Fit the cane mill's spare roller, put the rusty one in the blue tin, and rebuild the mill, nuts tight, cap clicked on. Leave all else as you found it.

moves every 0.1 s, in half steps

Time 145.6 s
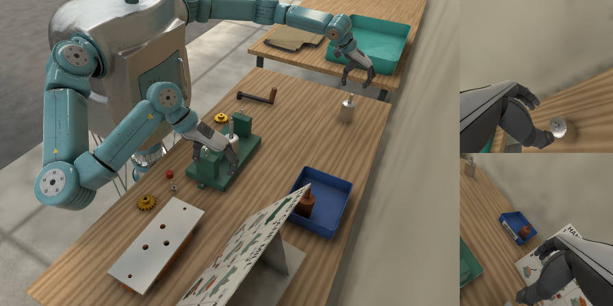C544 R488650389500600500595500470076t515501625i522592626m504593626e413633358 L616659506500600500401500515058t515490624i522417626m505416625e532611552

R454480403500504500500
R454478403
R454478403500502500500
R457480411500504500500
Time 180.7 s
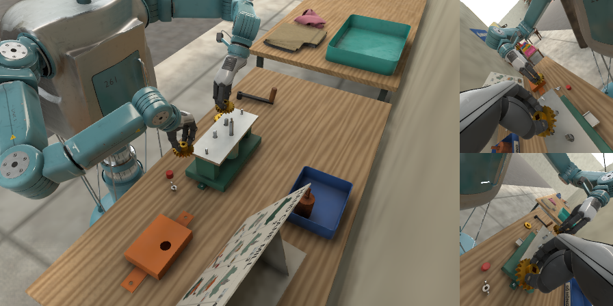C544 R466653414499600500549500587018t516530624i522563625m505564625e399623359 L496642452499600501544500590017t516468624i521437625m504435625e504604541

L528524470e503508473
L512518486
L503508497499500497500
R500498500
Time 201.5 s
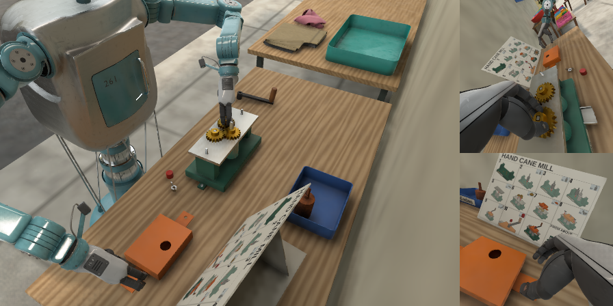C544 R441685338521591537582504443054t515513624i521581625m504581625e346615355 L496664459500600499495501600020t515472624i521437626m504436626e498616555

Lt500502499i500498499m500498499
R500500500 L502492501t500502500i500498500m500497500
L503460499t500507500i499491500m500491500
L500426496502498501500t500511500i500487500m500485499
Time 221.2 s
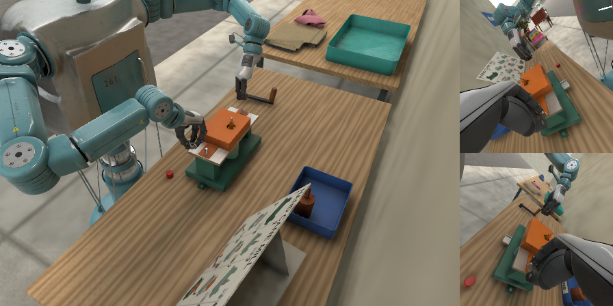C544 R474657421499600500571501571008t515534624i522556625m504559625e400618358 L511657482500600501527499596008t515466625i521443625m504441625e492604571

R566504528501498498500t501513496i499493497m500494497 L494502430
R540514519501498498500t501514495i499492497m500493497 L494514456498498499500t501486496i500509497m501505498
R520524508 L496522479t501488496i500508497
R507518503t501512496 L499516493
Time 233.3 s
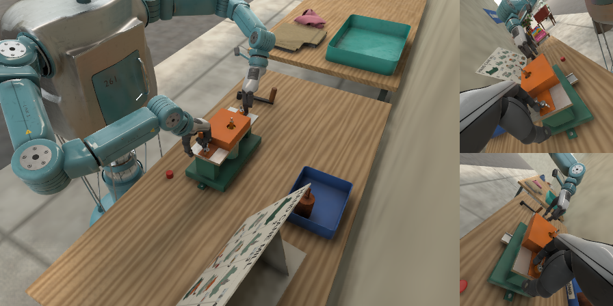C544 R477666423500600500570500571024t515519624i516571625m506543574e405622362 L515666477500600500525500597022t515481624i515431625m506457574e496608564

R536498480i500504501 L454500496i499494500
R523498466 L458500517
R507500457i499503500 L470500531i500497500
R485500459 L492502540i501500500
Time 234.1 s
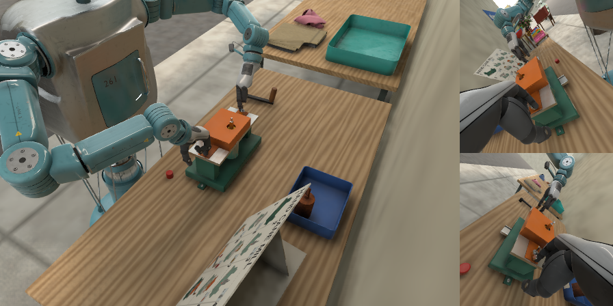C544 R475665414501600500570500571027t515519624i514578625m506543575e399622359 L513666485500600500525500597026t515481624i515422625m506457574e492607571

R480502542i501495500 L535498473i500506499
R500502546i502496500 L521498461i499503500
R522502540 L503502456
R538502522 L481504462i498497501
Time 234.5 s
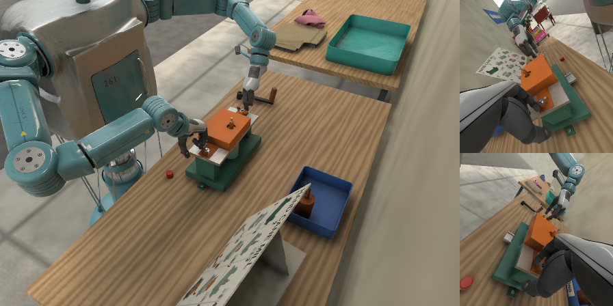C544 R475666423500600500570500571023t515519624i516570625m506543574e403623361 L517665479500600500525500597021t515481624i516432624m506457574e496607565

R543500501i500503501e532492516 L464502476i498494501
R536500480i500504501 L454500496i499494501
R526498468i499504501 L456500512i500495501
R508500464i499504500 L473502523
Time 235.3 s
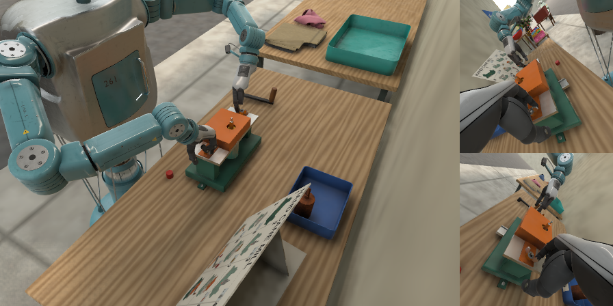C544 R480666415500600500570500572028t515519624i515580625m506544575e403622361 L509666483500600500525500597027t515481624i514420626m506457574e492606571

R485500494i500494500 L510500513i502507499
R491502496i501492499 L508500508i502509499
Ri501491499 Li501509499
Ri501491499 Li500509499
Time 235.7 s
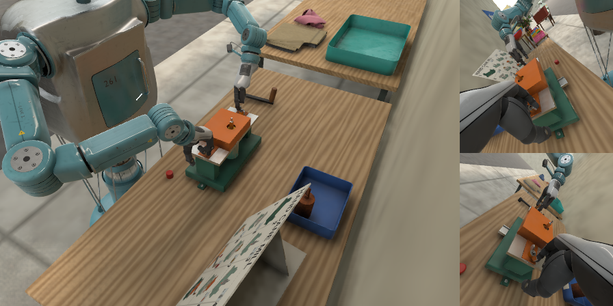C544 R478666414500600500570500571027t515519624i514578625m506543575e401622360 L510666484500600500525500597026t515481624i516423625m506457574e492606572

Ri501491499
Ri501491499 Li500508499
R497500501 Li500507499
Ri502491499 Li499507499
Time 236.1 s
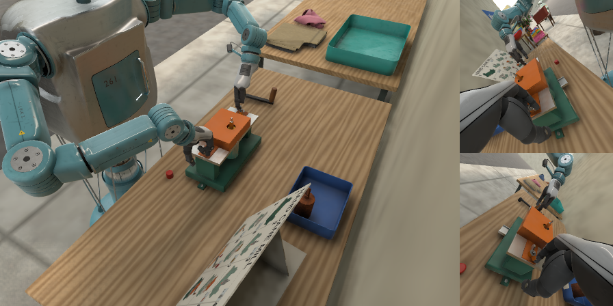C544 R478666414500600500570500571026t515519624i514576625m506543575e401622360 L510666484500600500525500597025t515481624i516426625m506457574e492606572

hold
R493500501 L506500502
R488500502 L511498505
R485500505 L516498504i500505500
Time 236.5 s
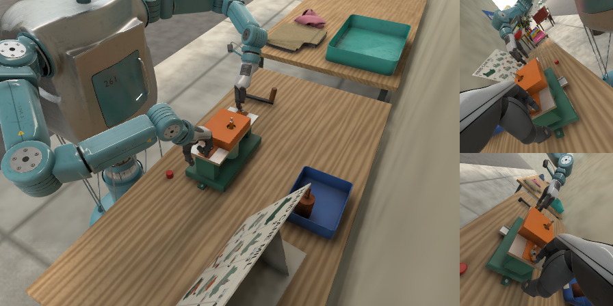C544 R478666414500600500570500571025t515519624i515574625m506543574e400621360 L510666485500600500525500597024t515481624i515426625m506457574e492606572

R482500508 L518500503
R483502510 L519500501i499505500
R484502513 L520500498
R485502515 L519500497
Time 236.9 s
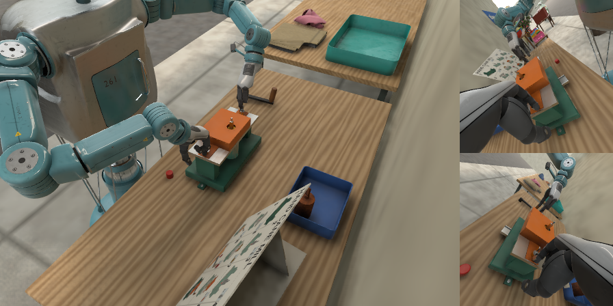C544 R476665414501600499571500570026t515519624i514575625m506543575e399622359 L513666485499600500526500597024t515481624i516427626m506457574e492607571

Ri503492500 Li498504499
Li497503499
R489502511 Li497502499
Ri504491499
R488502512 L516500498i496502499
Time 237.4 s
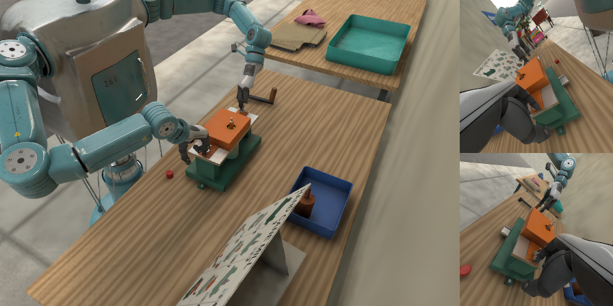C544 R475665415501600499571500570026t515519624i514576626m506543574e399622359 L513666484499600500526500596024t515481624i517427626m506457574e492607570

R487502516 L519500497i496501499
R487502521 L522500494
R486502522 L524498490i495500499
R486504524i505491499 L524498490
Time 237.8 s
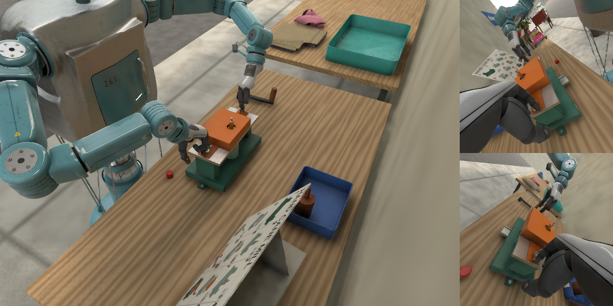C544 R475665415501600499572500569025t515519624i514574625m506543574e399622359 L513666484498600501527500596022t515481624i517430625m506457574e493607569

Li494497500
Li494495500
R487502521 Li493494500
Li492493500
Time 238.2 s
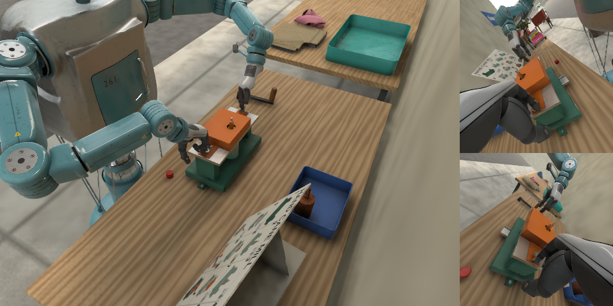C544 R475665416501600499572500569025t515519624i514573625m506543574e399622359 L513666483498600501528500596022t515481624i517431625m506457574e493607569

R489504515i506493499 L518498499i492492500
R491504505 L512498507i492492500
R498502499 L502498510i492492500
R506502496i504494500 L493498506i493494500
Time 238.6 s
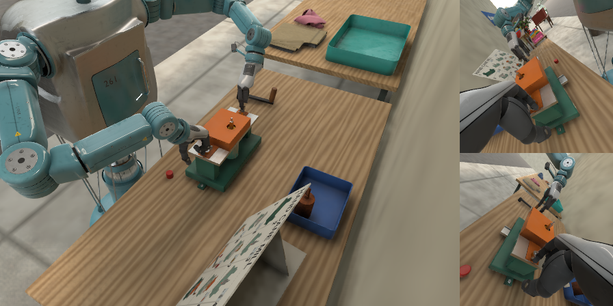C544 R476665414500600500571500570024t515519624i518571625m506543575e399622359 L513666485500600500526500596025t515481624i513424625m506457574e492607571

R509490495 L491484501
R503466497i501498500 L492462499
R500448500i499503500 L496448498i501503499
R499448502i497506500 L498450499i502505499e501476503
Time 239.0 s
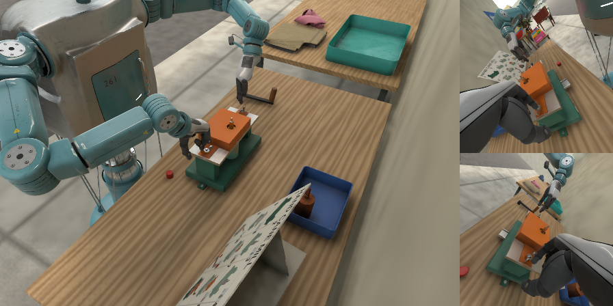C544 R476659414500600500570500571022t515519624i519569625m506544575e400619359 L511659485500600500525500597027t515481624i513421626m506457574e491605572

R502462501i496506500e506476496 L500462500i502504500e502482501
R500482500 L502482501
L500496500
Li500501500
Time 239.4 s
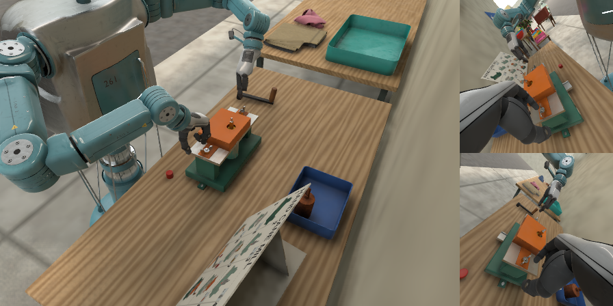C544 R476654414500600500570500571025t515519624i515574625m506544575e401616358 L511654485500600500524500597025t515481624i515425626m506457574e491603573

hold
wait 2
Lt500503501i500496501m500500504
Lt500513502i501486502m499496521
Lt500523500i501478500m498475542
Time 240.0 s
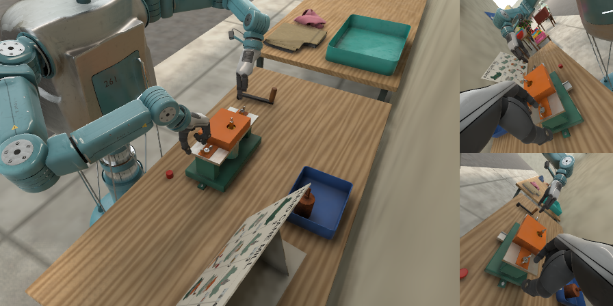C544 R476654414500600500570500571025t515519624i515574625m506544575e401616358 L511654485500600500525500597033t515486625i515419627m506457582e491603573

Lt500525498i504478498m498452543
Lt500519497i504484497m499444527
Lt500510498i504491498m500466508
Lm500481500
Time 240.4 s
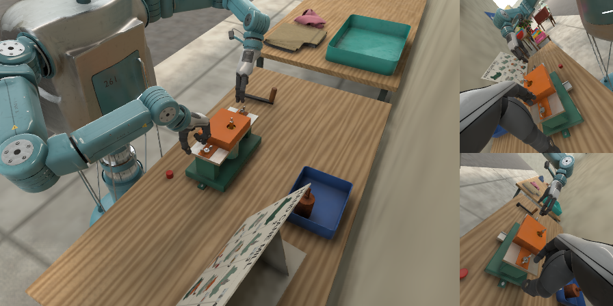C544 R476654414500600500570500571025t515519624i515574625m506544575e401616358 L511654485500600500525500597096t515512623i520395624m504401626e491603573

hold
hold
Rt500497501i500505502m500500504
Rt500488502i502513502m499505522
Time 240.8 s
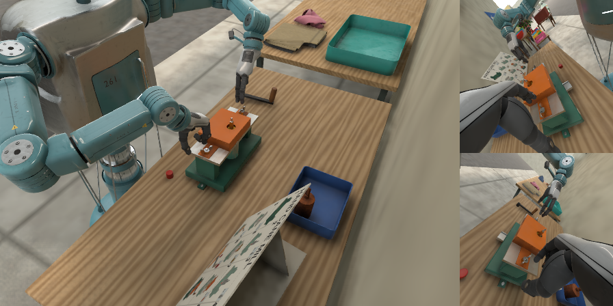C544 R476654414500600500570500571029t515517625i515578626m506543578e401616358 L511654485500600500525500597096t515512623i521395624m504394625e491603573

Rt500477501i504523501m499528544
Rt500474498i506521499m499552543
Rt500482497i507517497m501554525
Rm502536506
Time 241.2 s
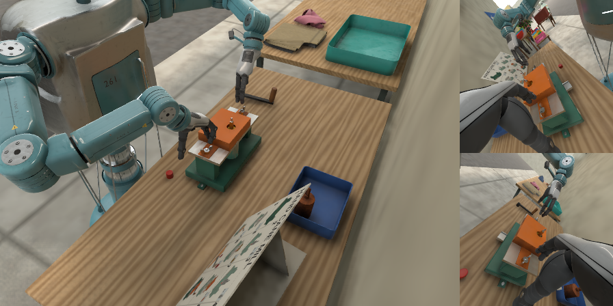C544 R476654414500600500570500571095t515490624i523603625m505596626e401616358 L511654485500600500525500597096t515512623i521395624m504394625e491603573

Rm501516500
hold
R502498501t500502501i500497501m500497500 L502500505t500493501i500503501m500503500
R508492508500494500500t500508501i500491501m500490500 L517498533501500503500t500487501i500509501m500509500
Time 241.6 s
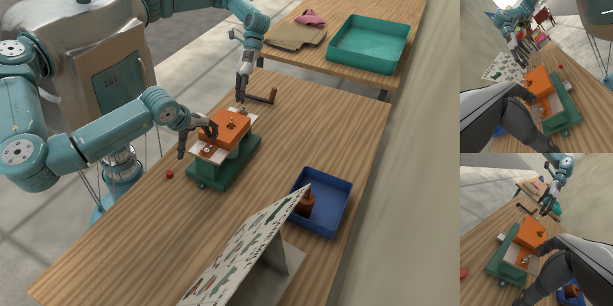C544 R477654414500600500570500572096t515489623i524603625m506603626e401616358 L512654486500600500525500597096t515508624i521397625m504396625e491603573

R515484515500488500500t500512501i500488501m500489500 L530498564500500504500t500485501i500512501m500512500
R519478521500486500500t500513501i500490500m500489500 L538500585501500507500t500487500i500511499m500512500
R519474521500486500500i500491499m500488499 L541500593501500507500t500487500i500509499m500512500
R520474519500486500500i500491500m500488500 L543498594501500507500t500487500i500510500m500512500
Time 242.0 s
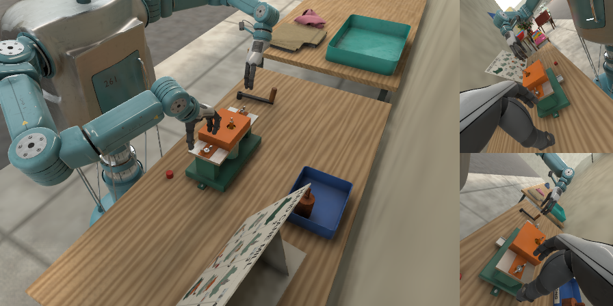C544 R481649418500600500562500579069t515504626i524588626m506587625e407614361 L520654505495600501525501597063t515491624i521412625m504412625e486602580

R520474519500484500500t500502498i500490500m500488500 L543498594502500505500t500486500i501513500m500512500
R521476522500484500500t500507499i500489500m500495500 L543498594502502505500t500488500i501512500m500512500
R521476522500484500500t500509500i500496500m500495500 L541502593503502508500t500491500i500512500m500512500
R521476522500484500500t500511500i500496500 L541516589503500508500t500499500i500502500m500501500
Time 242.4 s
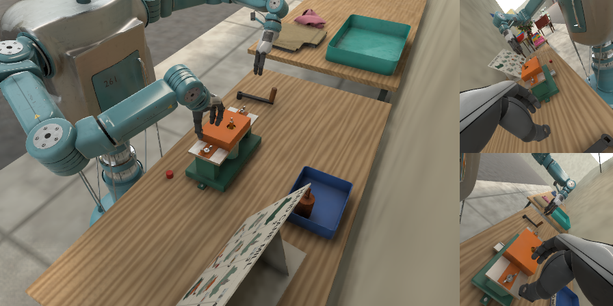C544 R485643423500600500551500586052t515511625i524578626m506578625e415612365 L529654525490599501525501597035t515477624i521427625m504427625e483602583

R519476521500486500500i500495499m500494499 L540536582503500508500t501486497i499510498m500504499e512502488
R519474521500486500500t500499500i500498500m500499500 L530564562t500499500i500503500m500504500
R522474520500484500500t500502500 L520584541t501489497i500509498m500506499
R520478519500484500500 L507598520t499505501i500498501m500500501
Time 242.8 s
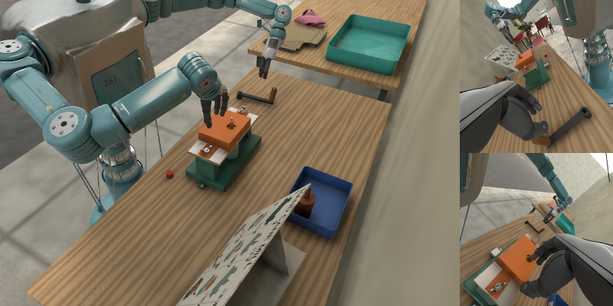C544 R490638427500600500541500591045t515516625i524576626m506576625e422609371 L535669537487599502525501597021t516469623i521434624m504431625e485605580

R518478518500486500500 L502598505i500498501m500500501
R517480516500488500500 L500588500
R514484514500490500500 L500572500m500501500
R508490508 L501542498
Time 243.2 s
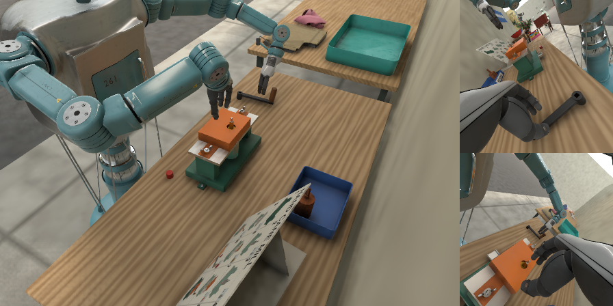C544 R493635430500600500534500594044t515518625i524576626m506576625e427606376 L535685538487599503525501597029t515475624i521431626m504430626e488612575

L500514500
hold
hold
L500520494
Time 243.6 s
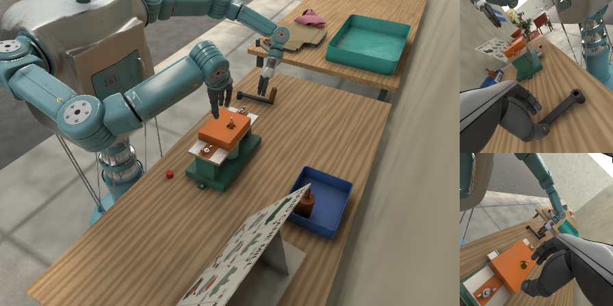C544 R493634431500600500533500594044t515518625i524576626m506576625e427606377 L535687538488599503525501597030t515476624i521431626m504430626e488613575

L498538488503500499500
L497538492
L499530497
L500524500
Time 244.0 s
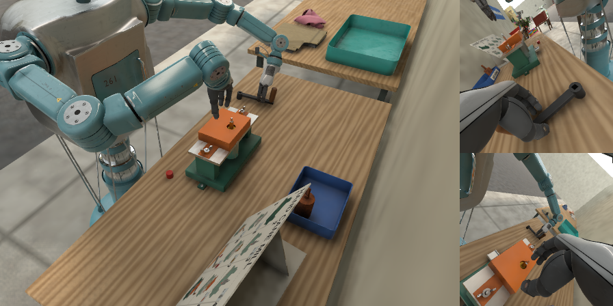C544 R493634431500600500533500594044t515518625i524576626m506576625e427606377 L534695536488599504525499597030t515476624i521431626m504430626e489616572

L500518500
hold
L500502500
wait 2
Lt500497500i500503500m500503500
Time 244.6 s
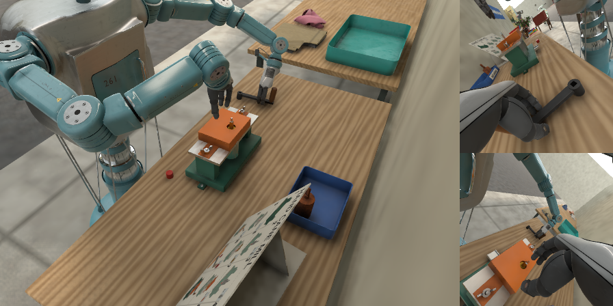C544 R493634431500600500533500594044t515518625i524576626m506576625e427606377 L535697536488599504525499597030t515476624i521431626m504430626e489617571

Lt500492500i500509500m500509500
Lt500496500i500504500m500503500
Lt501490498i500507498m500504499
Lt502478492i499515494m500507496
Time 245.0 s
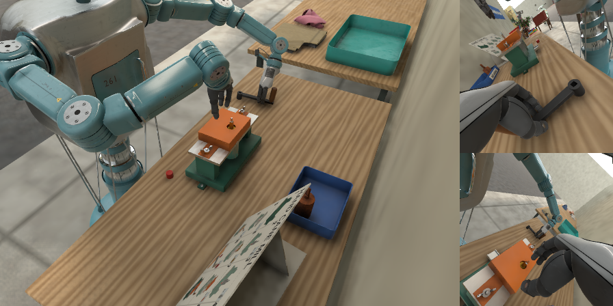C544 R493634431500600500533500594044t515518625i524576626m506576625e427606377 L534697536488599504525499597017t515469624i521437625m504436625e489617571

Lt504467485i499522491m501512495
L500500500t504467484i499523490m501511495
Li499524489m501511495
Lt504468484m500512495
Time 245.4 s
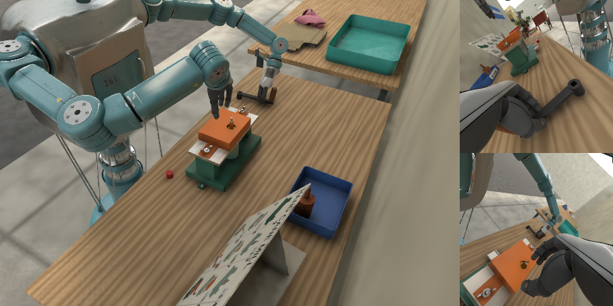C544 R493634431500600500533500594044t515518625i524576626m506576625e427606377 L535697536488599504525499597011t515465623i521439625m505438624e489617571

hold
Li496522490
L500498500
L500492500e504490502
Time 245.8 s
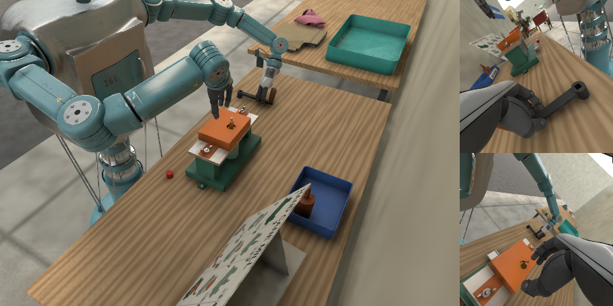C544 R493634431500600500533500594044t515518625i524576626m506576625e427606377 L534697536488599504525499597011t515466623i527441624m504437625e489617571

L500484500t506466483
L501472498
L501464498498502499500
L500456496499504497500
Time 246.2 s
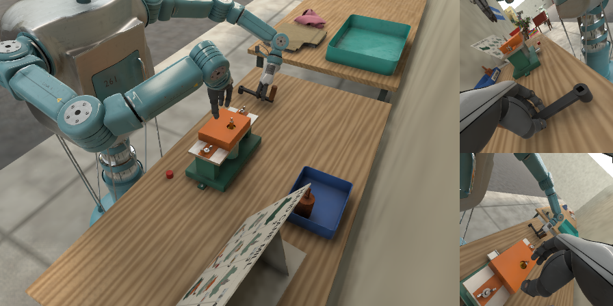C544 R493634431500600500533500594044t515518625i524576626m506576625e427606377 L535692536488599504526500597011t514466623i527442624m504437625e489614573

L498452490
L496448483498504499500t508466483i493521490
L496448472498504499500
L496448462499504497500
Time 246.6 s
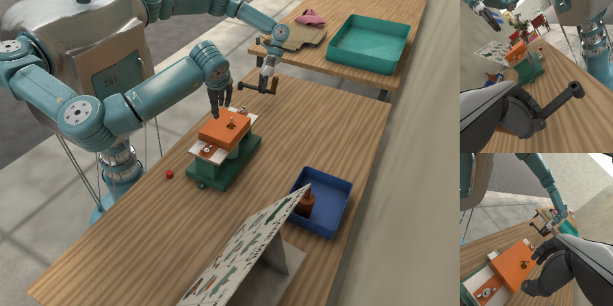C544 R493634431500600500533500594044t515518625i524576626m506576625e427606377 L534682533489599503528500596011t514466623i519440624m504438624e488610576

L495448450t508466482i504522490m501509496
L493448443498504499500m501506497
L491448438498506499500
L491448438499506497500t501467483i504525489e512482488
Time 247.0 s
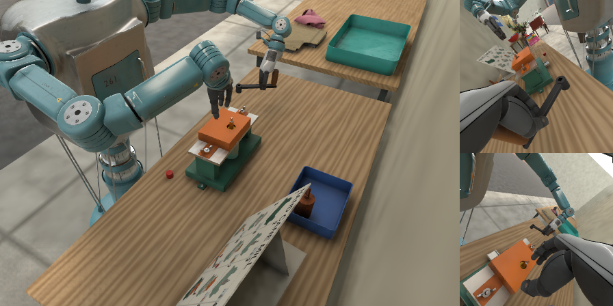C544 R493634431500600500533500594044t515518625i524576626m506576625e427606377 L533670521491600503532500595010t520464623i516438625m504441623e489607575

L491448438499504497500t500469484
L491448438498504499500
L491448438498504499500
L493448439499504497500t501469485i498526488m500510496
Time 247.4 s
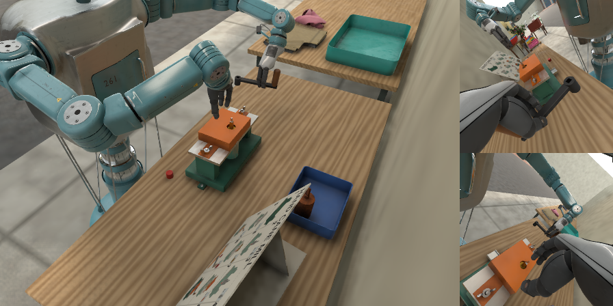C544 R493634431500600500533500594044t515518625i524576626m506576625e427606377 L531660509493600502534500594011t518464623i522437625m505439624e492604572

L492448436499504497500
L492448436497504497500
L491450433496506498500
L491454427498506499500e523482455
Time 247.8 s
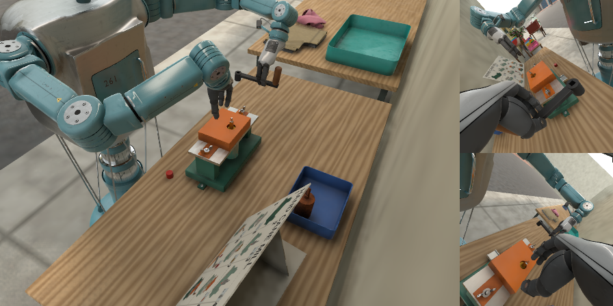C544 R493634431500600500533500594044t515518625i524576626m506576625e427606377 L529648493495600501538501592011t515465623i522439625m505438625e496602565

L492460421499504497500e526480448
R500500500 L489472417499504497500e522486446
L487482417499506497500e519492443
L489488413497506497500e520494437
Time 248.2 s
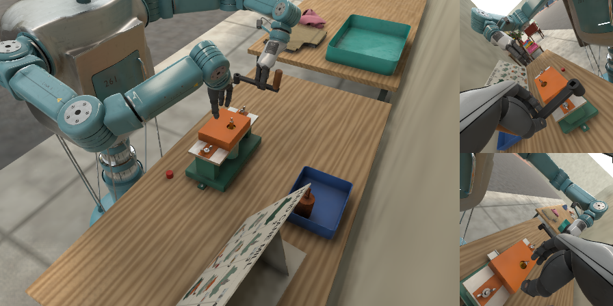C544 R493634431500600500533500594044t515518625i524576626m506576625e427605377 L527642475496600501542500591011t515465623i522439625m505438625e501599553

L489496413497504497500e520498432
L489500413497504497500t505468484i498524489e517498429
L491498414497504497500
L488498415499504497500
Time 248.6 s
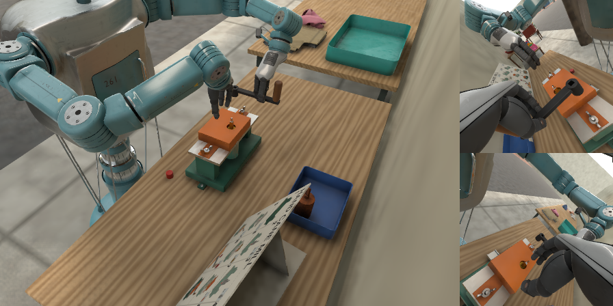C544 R493634431500600500533500594044t515518625i524576626m506576625e427606377 L525642456499600500545501589011t515465623i519439625m504438625e504598538

L489500417499506497500
L490500424
L490500435497504497500
L494498448
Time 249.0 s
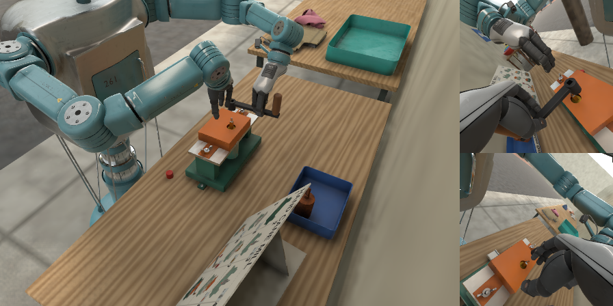C544 R493634431500600500533500594044t515518625i524576626m506576625e427606377 L523642440500600499548501588011t515465623i518439625m504439624e504599522

L495498461499502497500
L496498479
L499498493
hold
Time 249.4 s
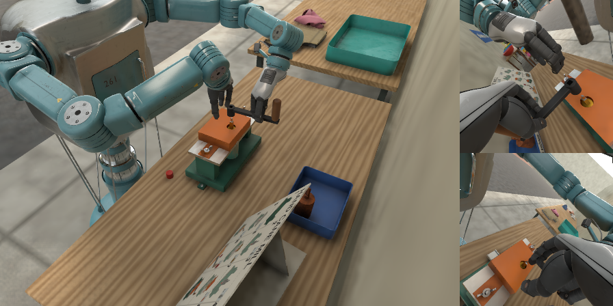C544 R493634431500600500533500594044t515518625i524576626m506576625e427606377 L522642434501600499549500587011t515465623i518439625m504439624e503599517

hold
R514502528 L499502502498504499500e502494501
R529506555 L499506502498508499500
R537508567 L500506504499510497500
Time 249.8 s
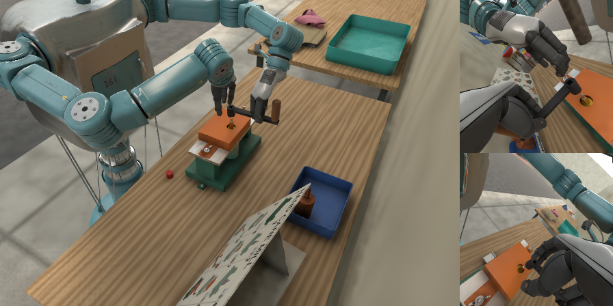C544 R496635436500600500533500594044t515518625i524576626m506576625e431606381 L522643434501600498551501586011t515465623i518439625m504439624e503598517

R534514564e533492551 L501506503499512497500
R522528542499500497500 L500504500
R509538519
R504536506
